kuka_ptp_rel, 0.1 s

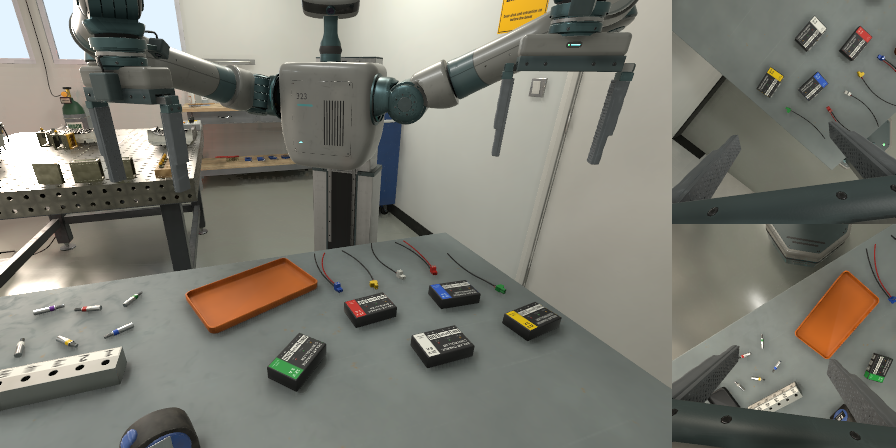R joints 106 17 -90 73 -77 98 -122, 683 -67 233, 0 0 -100, 0 100 0, 128. L joints -5 116 16 106 117 -92 22, 445 528 280, 0 0 -100, 0 -100 0, 128. Torso joints 669. Camera 1085 414 395, -86 -32 -40, -36 93 1

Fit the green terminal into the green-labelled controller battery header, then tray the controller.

R: PTP_REL {A1 0.02, A2 0.01, A3 -0.02, A4 0.03, A5 0.03, A6 0.08, A7 0.02}
L: PTP_REL {A1 0.02, A2 -0.04, A3 -0.02, A4 0.04, A5 0.06, A6 -0.01, A7 0.04}
L: GRIP(88.0)
